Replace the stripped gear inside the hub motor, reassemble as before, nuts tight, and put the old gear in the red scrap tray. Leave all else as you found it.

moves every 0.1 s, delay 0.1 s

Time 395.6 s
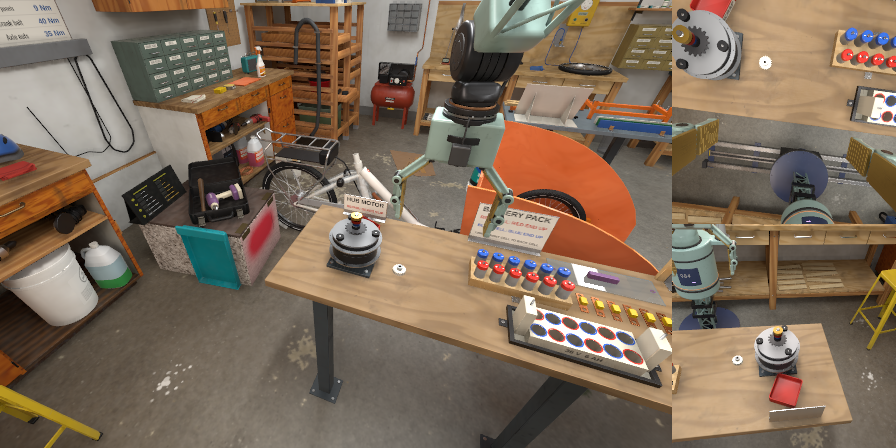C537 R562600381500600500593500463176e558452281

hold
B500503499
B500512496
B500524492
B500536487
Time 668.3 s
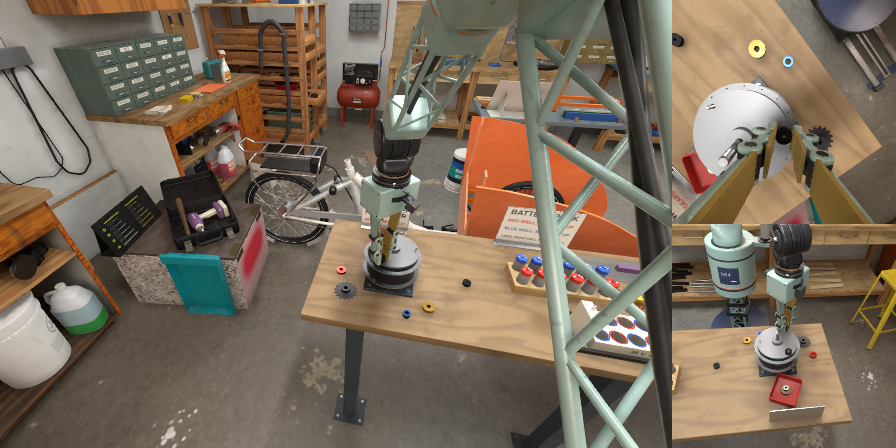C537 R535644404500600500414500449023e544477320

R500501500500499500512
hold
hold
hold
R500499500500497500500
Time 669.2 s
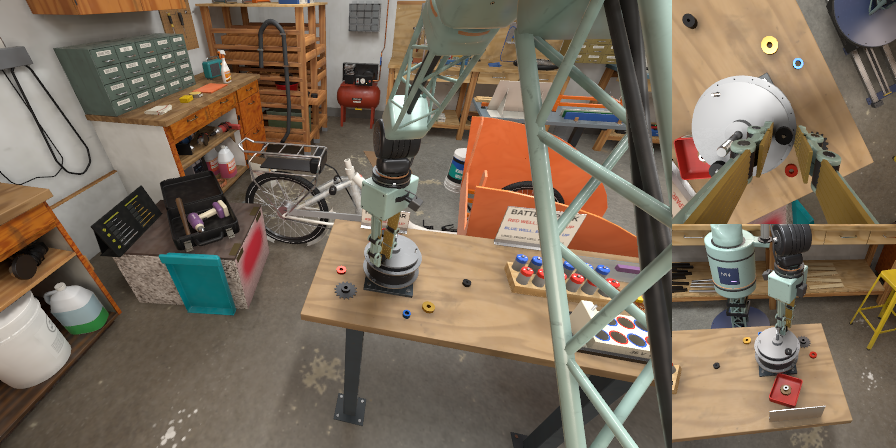C537 R535644404500600500429500429035e544477320

R500500500500460500500
R500500500500459500500
R500500500500459500500
R500500500500460500500
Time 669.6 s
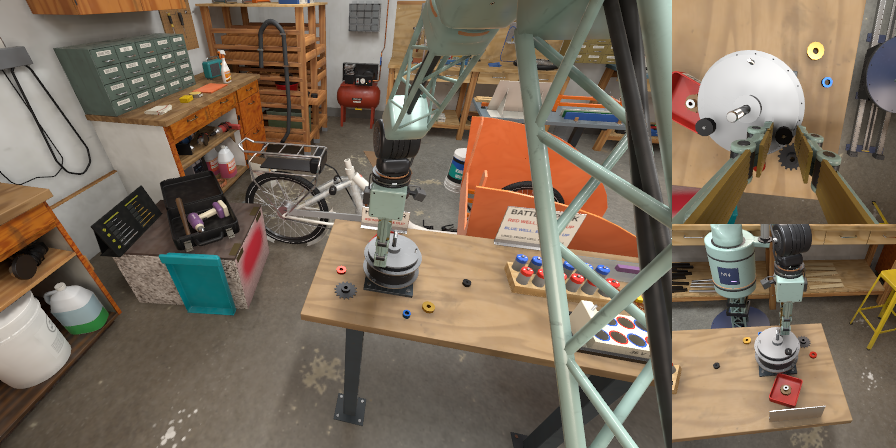C537 R535644404500600500484500401035e544477320

R500500500500460500500
R500500500500460500500
R500500500500460500500
R500500501500460500500
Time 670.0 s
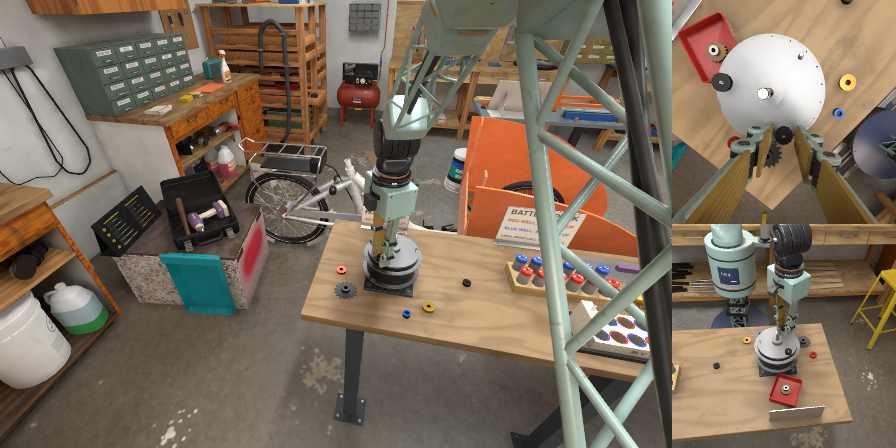C537 R535644404500600500543500410035e544477320

R500500500500460500500
R500500500500460500500
R500500500500459500500
R500500500500459500500
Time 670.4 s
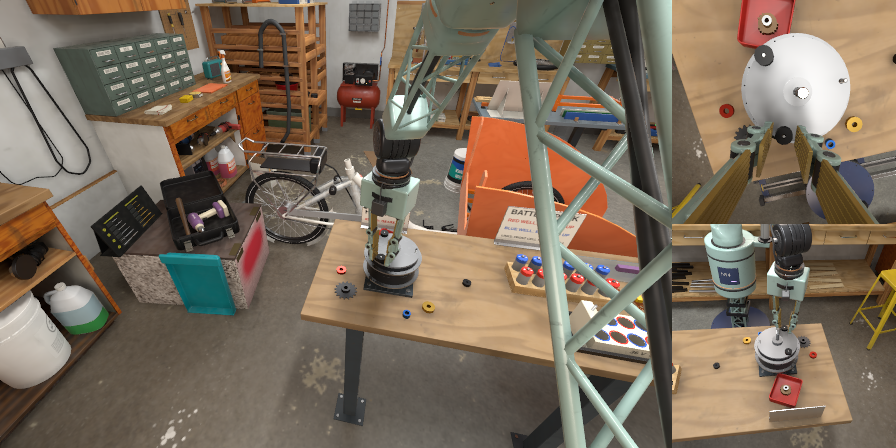C537 R535644404500600500587500451035e544477320

R500500500500460500500
R500500500500460500500
R500500500500460500500
R500500500500460500500
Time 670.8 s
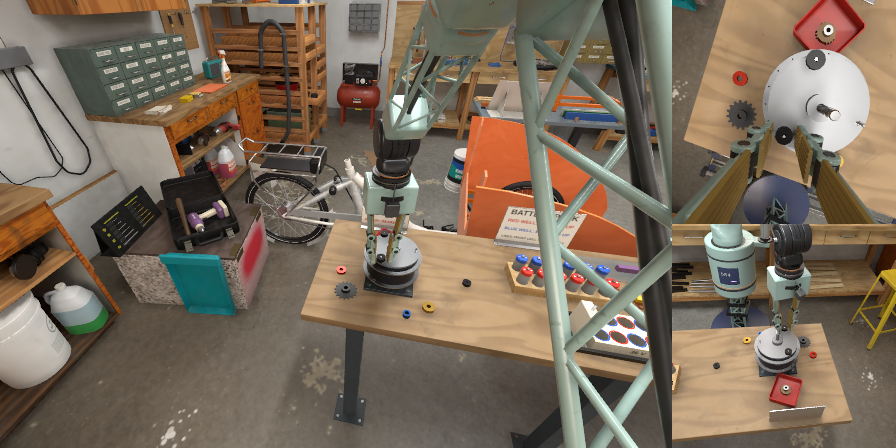C537 R535644404500600500599500510035e544477320

R500500500500460500500
R500500500500460500500
R500500500500460500500
R500499500501459500500
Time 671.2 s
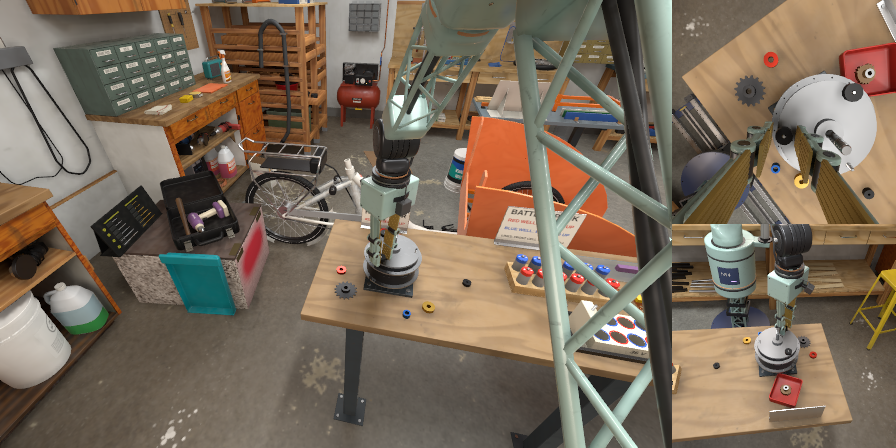C537 R535644404500600500576500565035e544477320

R500500501501460500500
R500500500500460500500
R500500500500460500500
R500500500500460500500
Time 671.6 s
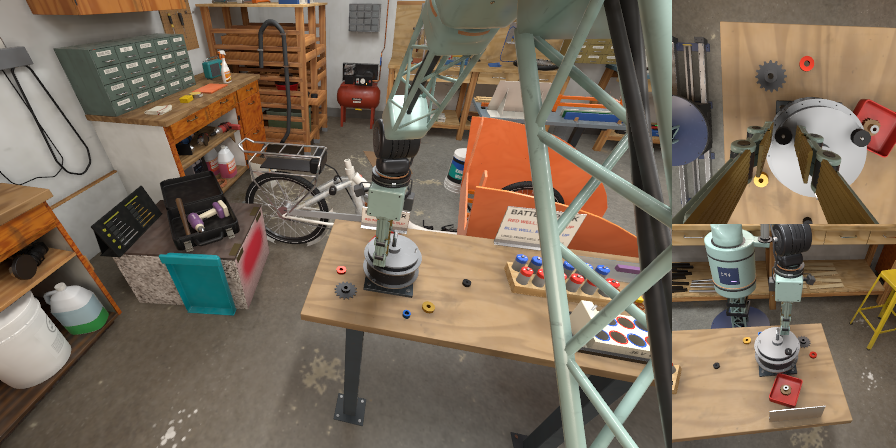C537 R535644404500600500525500597035e544477320

R500499499500460500500
R500501500500459500500
R500500500500464500500
R500500500500480500500
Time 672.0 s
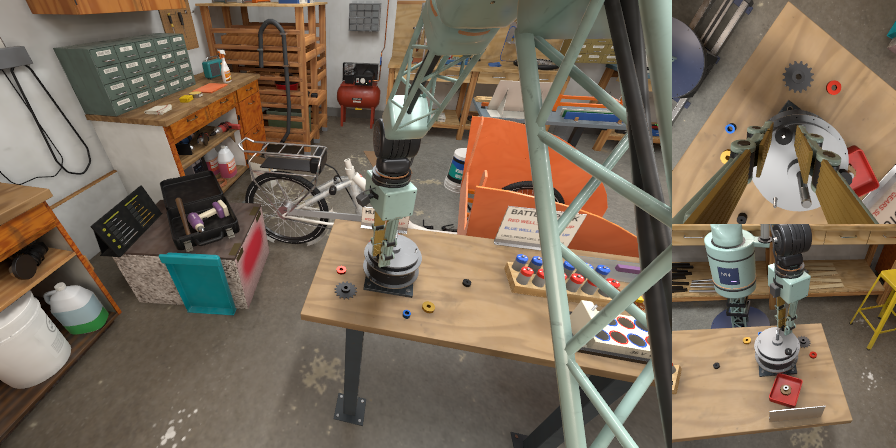C537 R535644404500600500464500593035e544477320

R500500500
hold
R500500500500501500465
R500500500
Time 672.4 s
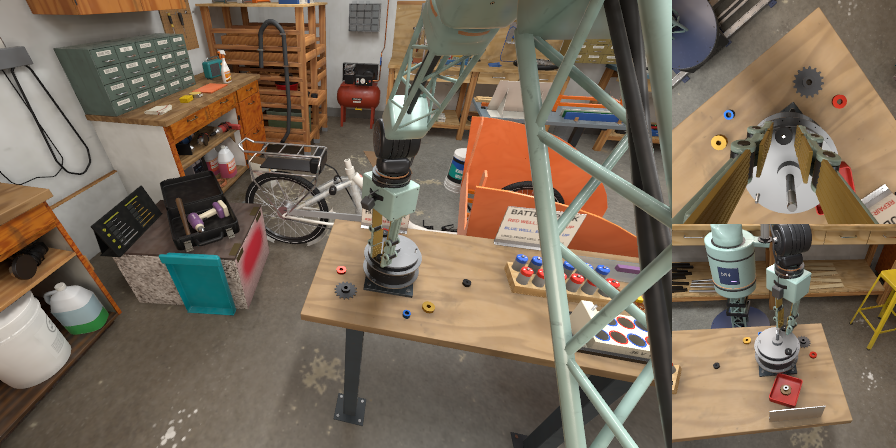C537 R535644404500600500448500585035e544477320

hold
hold
hold
hold
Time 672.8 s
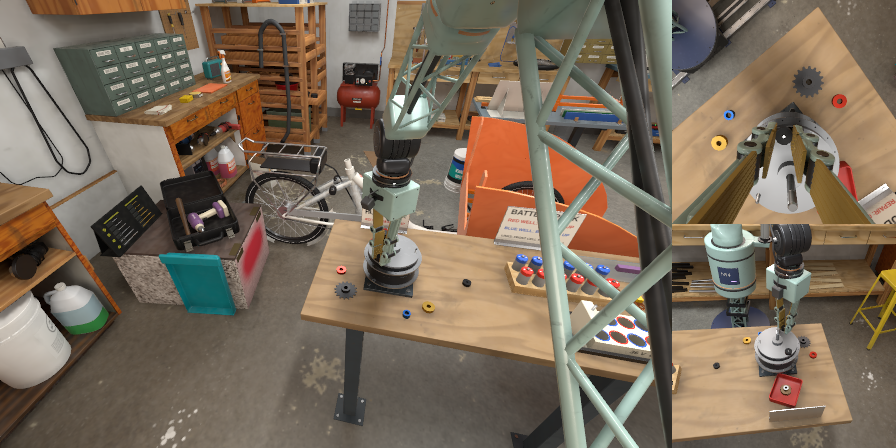C537 R535644404500600500449500586023e544477320

R500500500500505500500
R500500500500520500500
R500500500500534500500
R500500500500540500500
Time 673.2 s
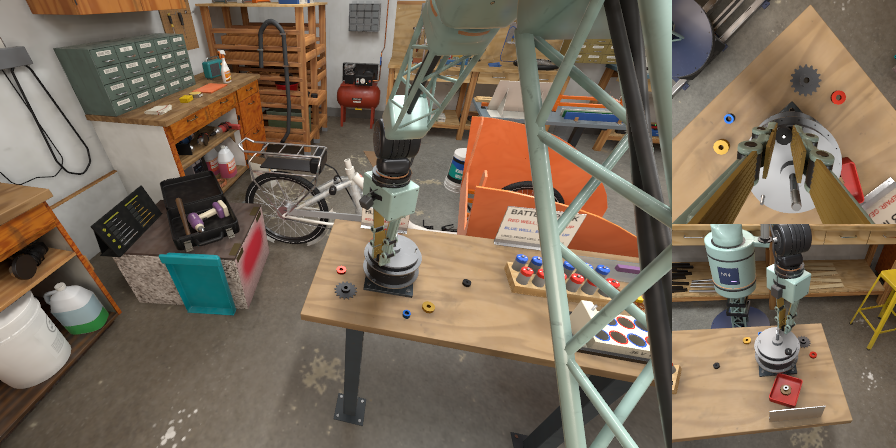C537 R535644404500600500467500594023e544477320

R500500500500540500500
R500500500500540500500
R500500500500540500500
R500500500500540500500
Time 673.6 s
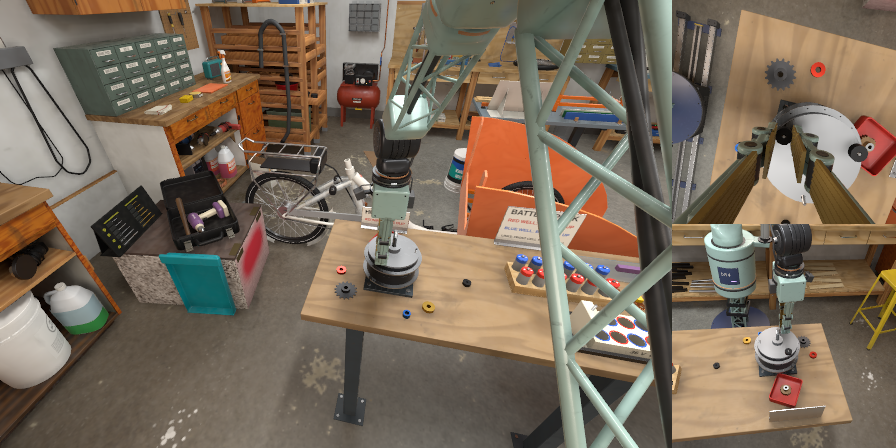C537 R535644404500600500527500596023e544477320

R500500500500541500500
R500500500500541500500
R500500500500540500500
R500500500500540500500
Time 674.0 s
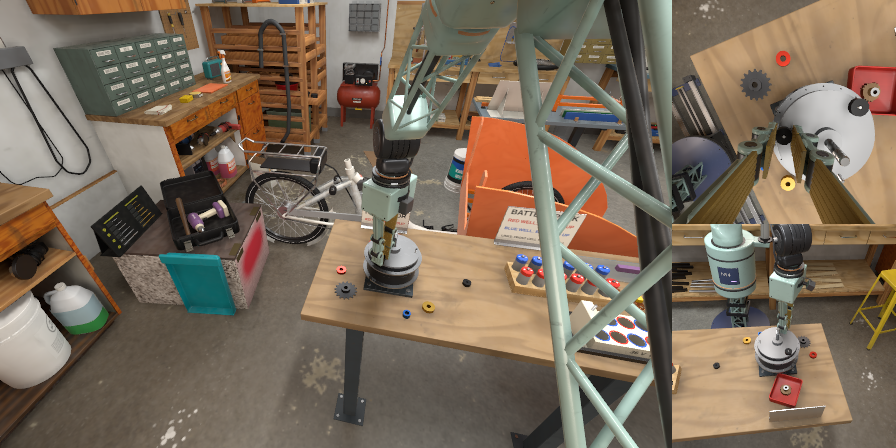C537 R535644404500600500572500569023e544477320

R500500500500541500500
R500500500500541500500
R500500500500540500500
R500500500500540500500
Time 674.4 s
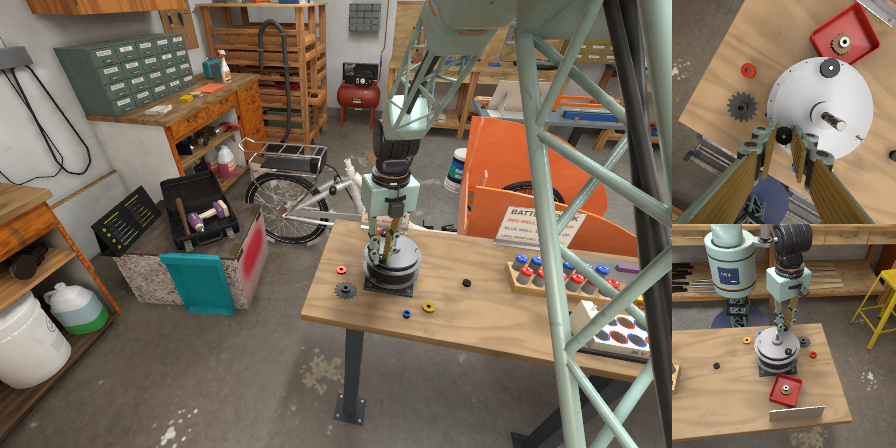C537 R535644404500600500600500507023e544477320

R500500500500540500500
R500500500500540500500
R500500500500541500500
R500500500500541500500
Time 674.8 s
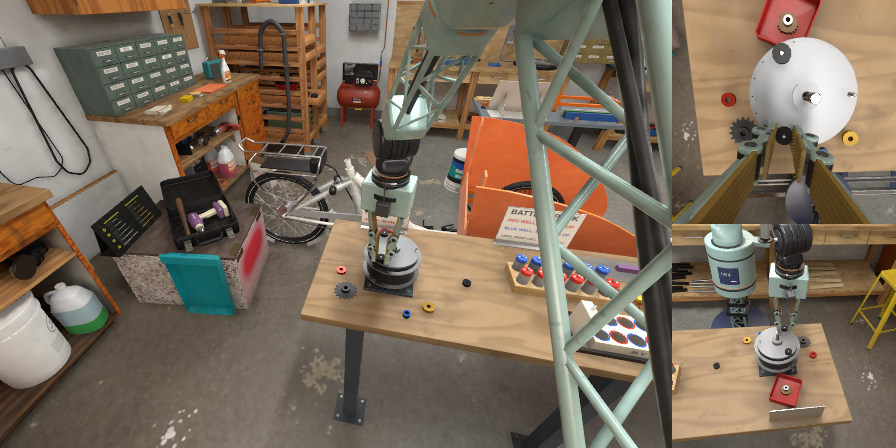C537 R535644404500600500590500456023e544477320

R500500500500540500500
R500500500500540500500
R500500500500540501500
R500500500500541501500
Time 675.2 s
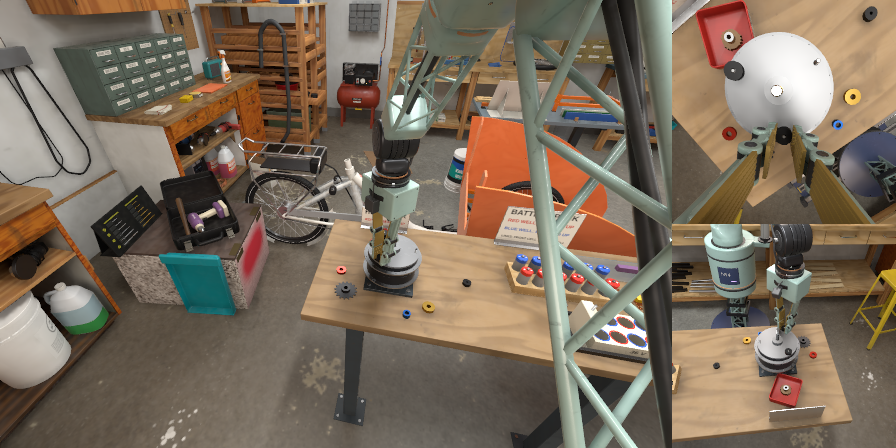C537 R535644404500600500548500412023e544477320

R500500500500541500500
R500500500500540500500
R500500500500540500500
R500500500500541500500
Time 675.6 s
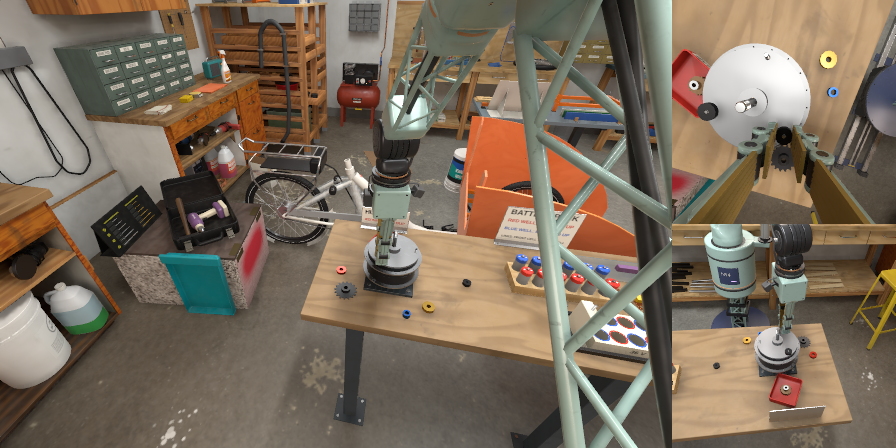C537 R535644404500600500489500401023e544477320

R500500500500541500500
R500500500500541500500
R500500500500542500500
R500500500501535500500
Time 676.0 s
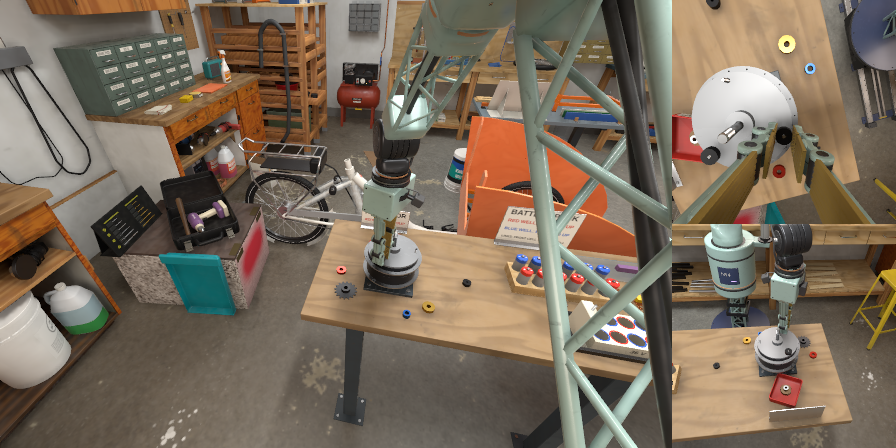C537 R535644404500600500435500424023e544477320

R500500500501519500500
R500500500500507500500
hold
hold
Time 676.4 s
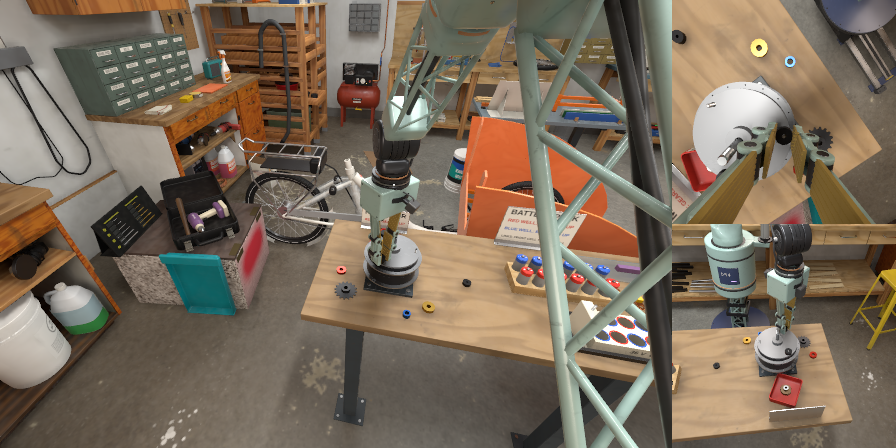C537 R535644404500600500415500447023e544477320

R500500500500502501517
hold
hold
hold
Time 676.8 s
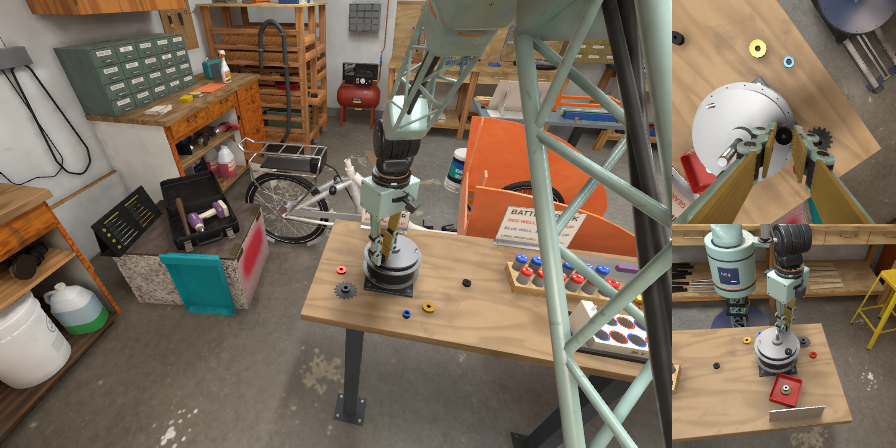C537 R535645404500600500415500448029e544477320

hold
hold
R500494500
R500481500
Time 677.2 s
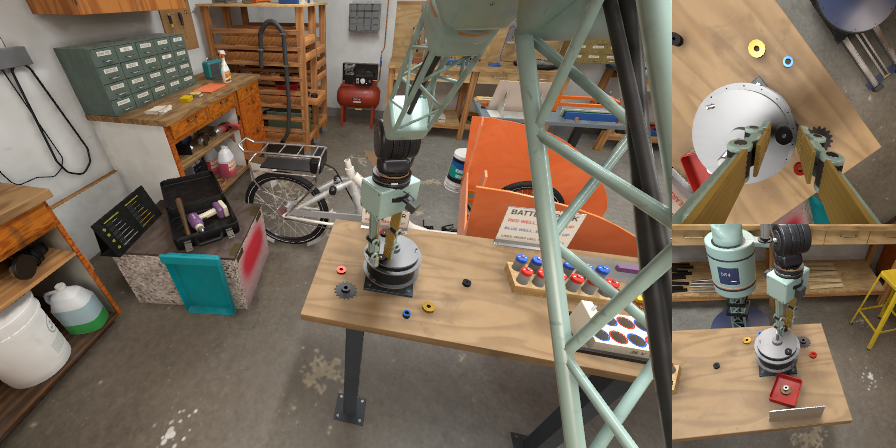C537 R535644404499600500414499449041e545477320

R501466500500492500500
R503454500500476500500
R509453501500465499500
R517462500500462499500
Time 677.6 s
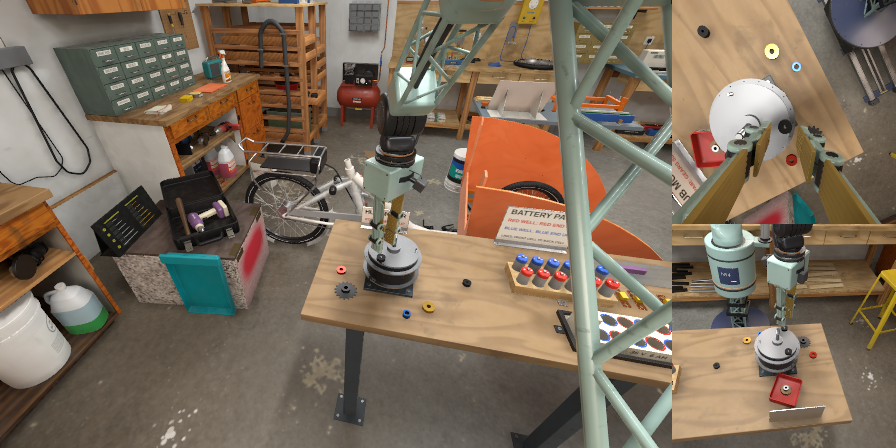C537 R536628404500600501428500430041e546471313

R525475501499462500500
R534492502499464500500
R541505502499466500500
R544515502499466500500
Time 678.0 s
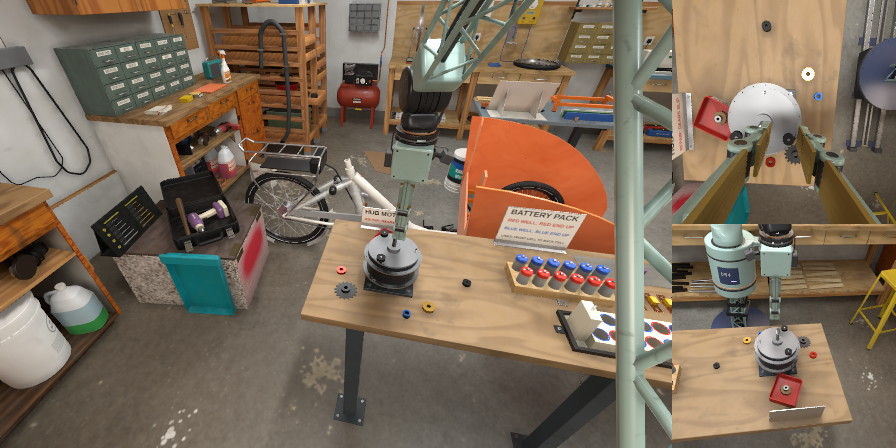C537 R551621404499600500482500402041e554467308

R545521502500466499500
R544524502500466499500
R542527502500466499500
R541528502501466498500
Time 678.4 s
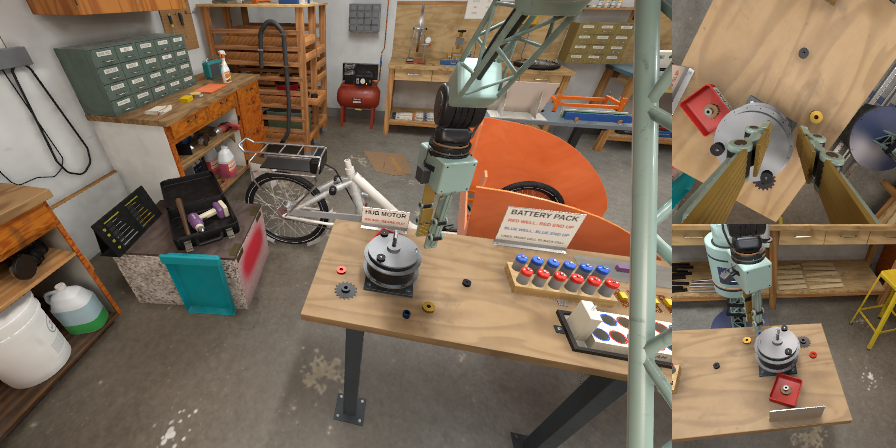C537 R567629405498600499527500404041e561470312

R540529501501466498500
R540530501501466499500
R540532502501466499500
R540532501501465498500
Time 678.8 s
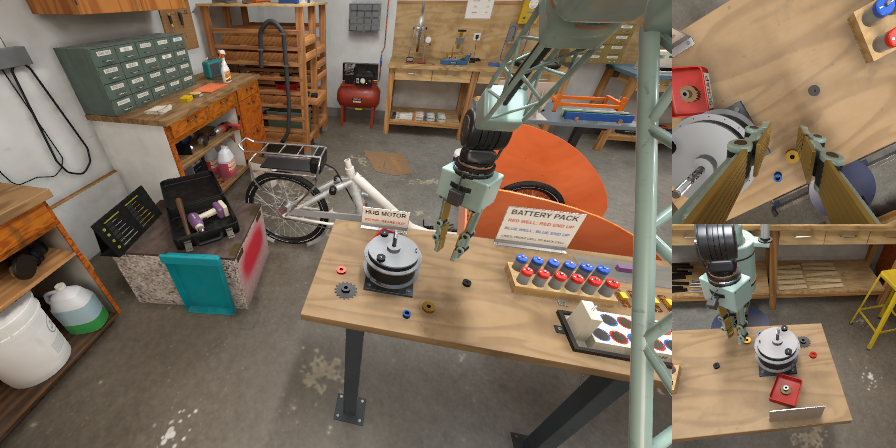C537 R585642406498600499571501429041e571476319

R538533502501465498500
R535534502501465499500
R531533501501464499500
R522528501501463498500
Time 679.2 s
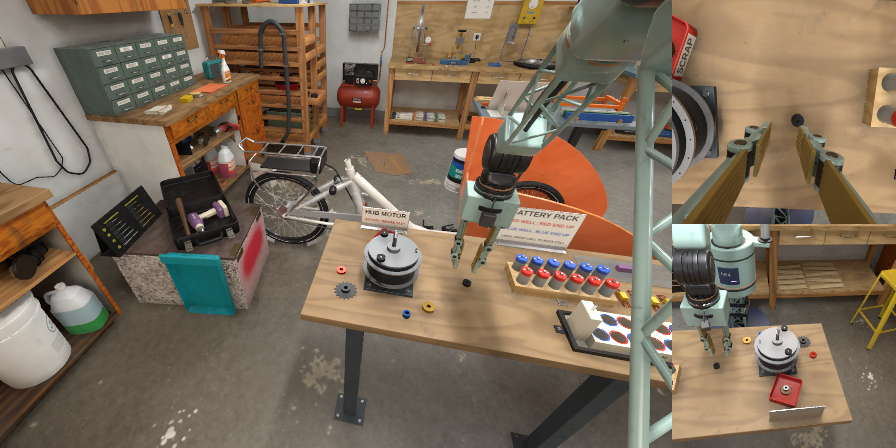C537 R601656406498600499597501475041e581485327

R512523501501464498500
R504513500501476498500
hold
hold
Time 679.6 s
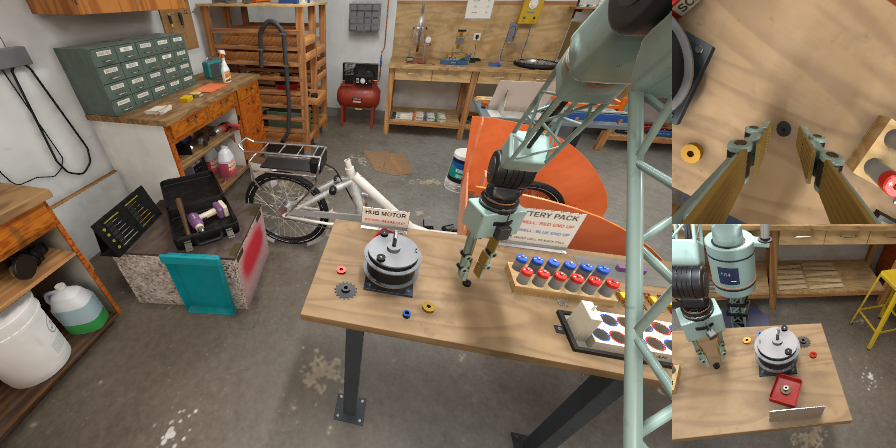C537 R606664406500600500598500518041e586491331

hold
R500511500
R500520499500500500500
R500524500
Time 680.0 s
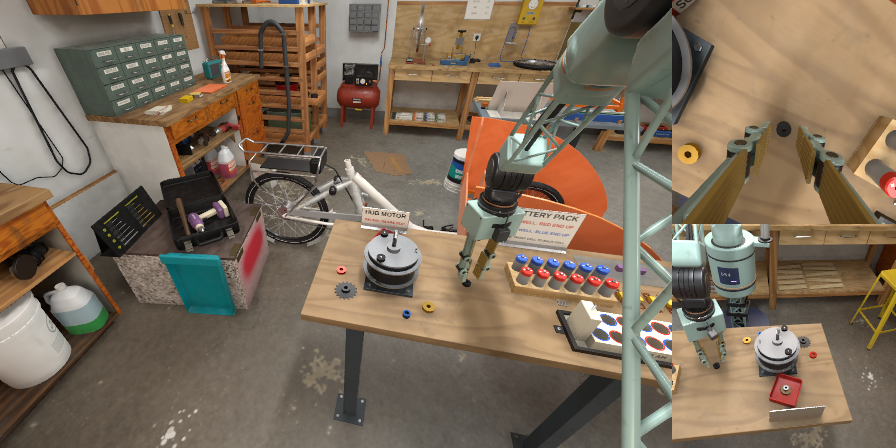C537 R606667406500600500599500517041e586491332

R500519500
R500511500
R500505500
R500501500
